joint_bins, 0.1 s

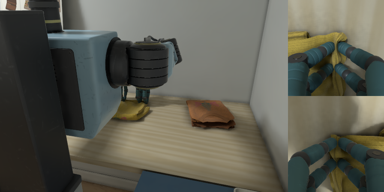R joints 87 5 -111 46 -80 70 42, 603 -67 19, 7 0 -100, -100 3 -7, 0, tips 19 -6 132, 19 10 132, -19 9 132, -19 -6 133. L joints 81 6 -96 46 -94 75 40, 601 61 20, 7 0 -100, 100 -3 7, 1, tips 19 9 131, 19 -9 132, -19 -11 131, -19 6 132. Torso joints 661. Base. Camera -385 -361 465, 89 26 -38, 27 -96 -2

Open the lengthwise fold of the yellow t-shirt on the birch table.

129 129 128 131 128 128 129 0 128 131 126 128 125 124 128 125 124 128 130 124 129 129 128 130 128 129 129 0 128 126 126 128 130 125 128 131 125 128 126 125 128 128 128 128
